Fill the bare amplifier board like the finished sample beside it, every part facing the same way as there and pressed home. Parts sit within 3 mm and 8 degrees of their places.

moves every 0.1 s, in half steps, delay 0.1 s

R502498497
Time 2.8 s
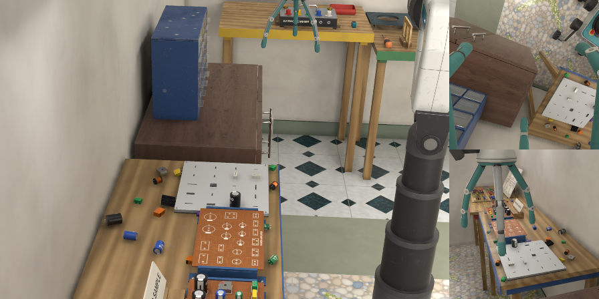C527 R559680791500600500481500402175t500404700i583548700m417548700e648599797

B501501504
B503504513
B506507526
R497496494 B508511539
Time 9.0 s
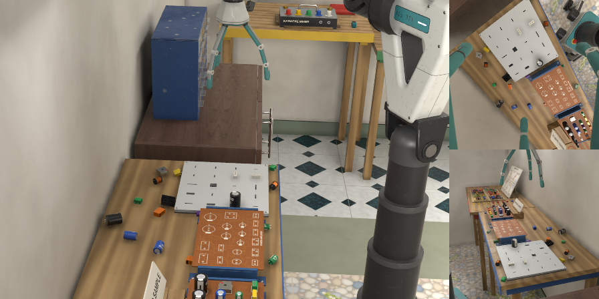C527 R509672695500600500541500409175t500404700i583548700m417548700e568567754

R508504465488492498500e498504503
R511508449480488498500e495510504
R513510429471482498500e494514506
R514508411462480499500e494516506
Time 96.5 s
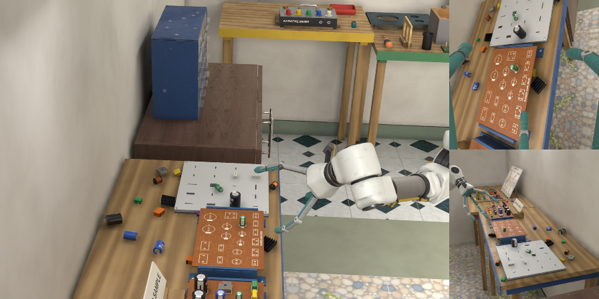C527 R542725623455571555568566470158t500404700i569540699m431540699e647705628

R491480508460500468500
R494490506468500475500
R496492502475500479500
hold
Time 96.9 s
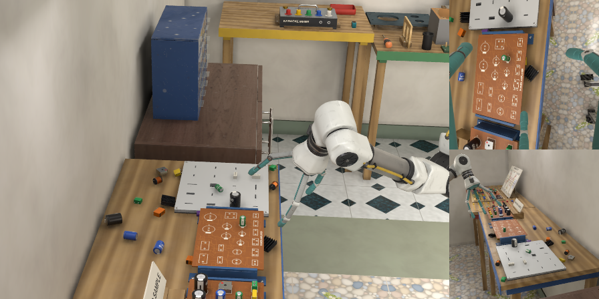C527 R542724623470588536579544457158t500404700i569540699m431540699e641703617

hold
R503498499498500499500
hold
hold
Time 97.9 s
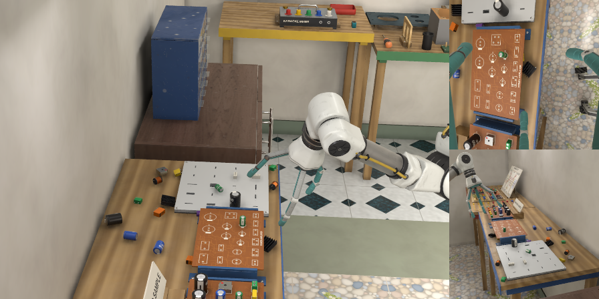C527 R541723623473591532580539455158t500404700i569540699m431540699e638702615

R443454454489496524500e459496536
R429438435483494530500e443494548
R421426416477490533500e431488562
R422416398471488534500e418480575
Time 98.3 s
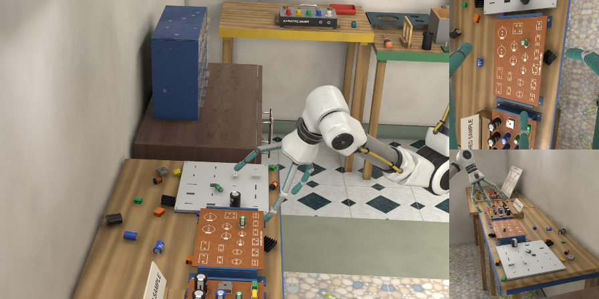C527 R530715614460588524575547454158t500404700i569540699m431540699e632701620

R432414385468484532500e411470588
R449420375465482529500e404460600
R472436374464482519500e401448610
R492458380464484507500e396432614
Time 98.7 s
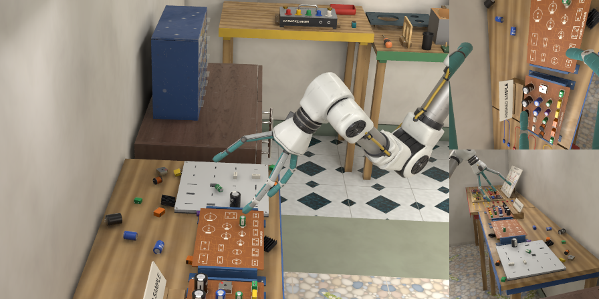C527 R517701594443582505570552451158t500404700i569540699m431540699e617697634

R505486397465490492500e394414615
R516516427469500478500e396398616
R524540465475510467500e403386618
R533556507481524457500e417378618
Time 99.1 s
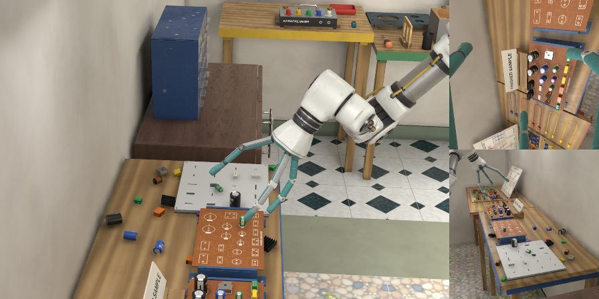C527 R518699576446583488574540445158t500404700i569540699m431540699e599684652

R540566548485536453500e432372616
R544566580490546448500e451372610
R548562603495556449500e468376606
R550554615498562451500e483384596
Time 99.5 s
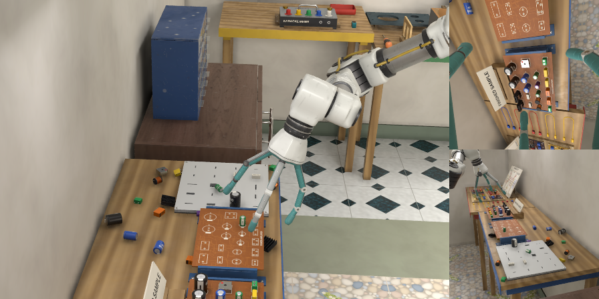C527 R525711584467594490567516428158t500404700i569540699m431540699e586663671

R550544618500564456500e495396587
R547532612501562462500e503410575
R542520600503558467500e508424562
R533512583503550474500e511440550
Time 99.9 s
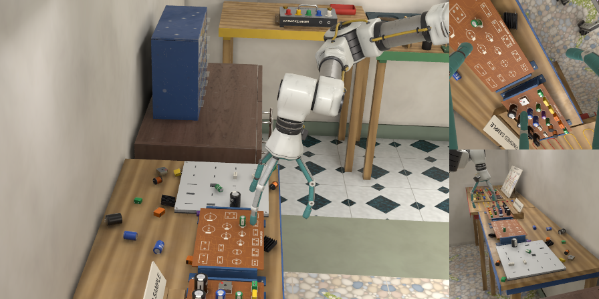C527 R535720604489599498539502408158t500404700i569540699m431540699e584645686

R522506563502540480500e511454538
R513502542501526489500e509472526
R506498522501514494500
hold
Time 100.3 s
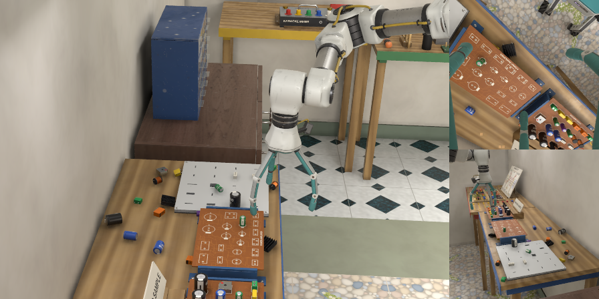C527 R539721615499600500517500402158t500404700i569540699m431540699e586637693

hold
hold
hold
B503495504
B510485512
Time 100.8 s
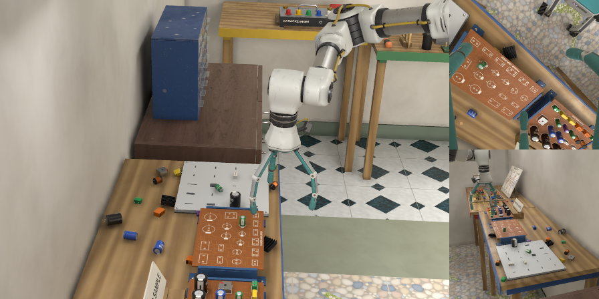C527 R539721616500600500516500401158t500404700i569540699m431540699e586636694

B518473521
B525462528
B529455534
B532451537
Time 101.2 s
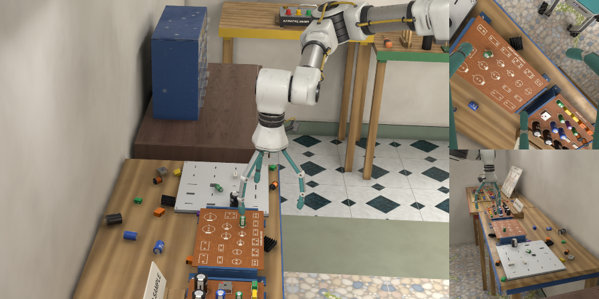C527 R529721616500600501522501402158t500404700i569540699m431540699e571636698

B533452538
B531456536
B527463530
B520472523
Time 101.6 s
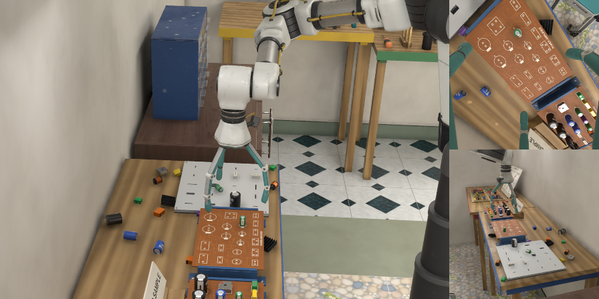C527 R507721621501600500533499406158t500404700i569540699m431540699e542636704

B513483515
hold
hold
hold
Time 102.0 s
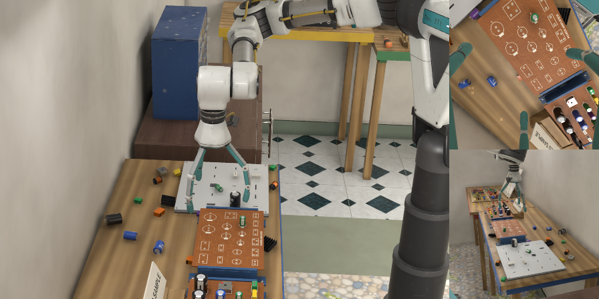C527 R499721619501600500537500407158t500404700i569540699m431540699e528636704

hold
hold
hold
hold
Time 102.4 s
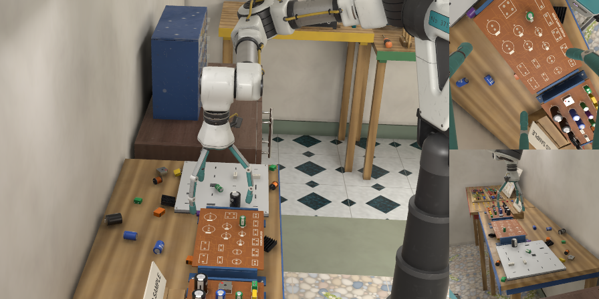C527 R500721618500600500537500407158t500404700i569540699m431540699e528636704

hold
hold
hold
hold
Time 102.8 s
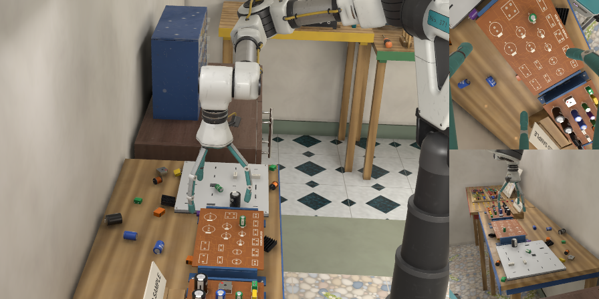C527 R499721619500600500537500407158t500404700i569540699m431540699e529636705

B498497505
B493488518
B486477534
B480466549
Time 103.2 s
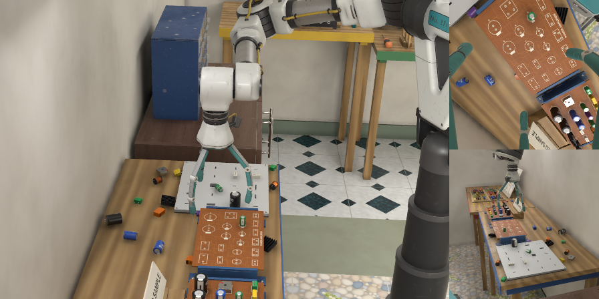C527 R500721617500600500539500408158t500404700i569540699m431540699e527636705

B477459559
B475455565
B475456565
B477461560
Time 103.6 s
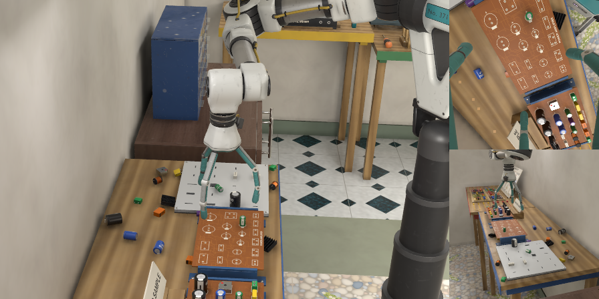C527 R504721614500600500555500416158t500404700i569540699m431540699e516636705

B481468550
B486477536
B493488519
hold
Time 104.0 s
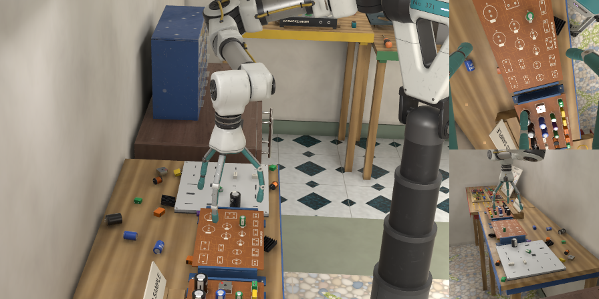C527 R507721612501600500567500426158t500404700i569540699m431540699e506636702

hold
hold
hold
hold
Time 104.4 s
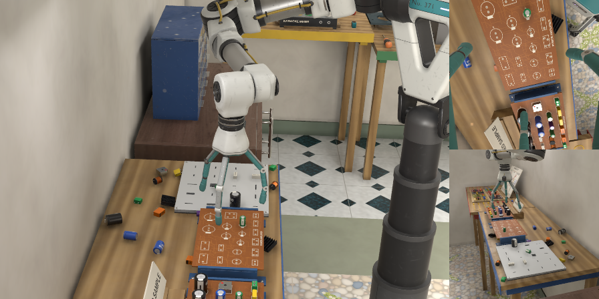C527 R509721610500600500568500426158t500404700i569540699m431540699e505636700

hold
hold
hold
hold
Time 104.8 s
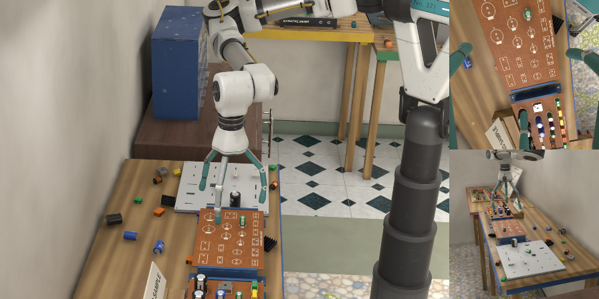C527 R508721611500600500568500426158t500404700i569540699m431540699e505636702

hold
Rt500504499i489493500m511494500
Rt500510501i476486503m524486503
Rt500528506i476486502m524486502
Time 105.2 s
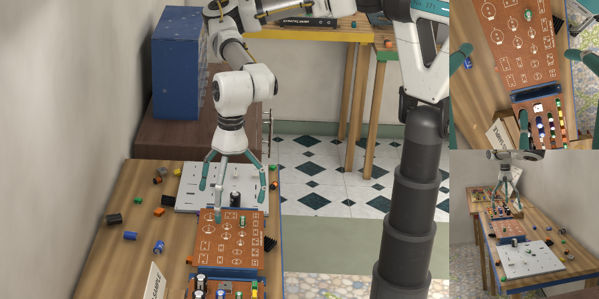C527 R508721611500600500568500426147t500407699i563537699m437536700e505636702

Rt500528505i476486500m524486500
Rt500528504i480488498m519489498
Rt500528501m514492498
Rt500528499
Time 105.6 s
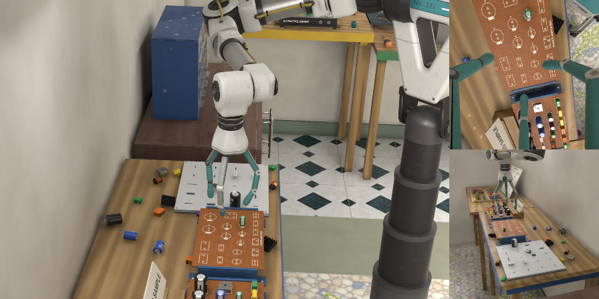C527 R508721611500600500568500426077t500441705i533519700m467519700e505636702

Rt500528498i498499500m502499500
Rt500527496
Rt500527494
Rt500526492
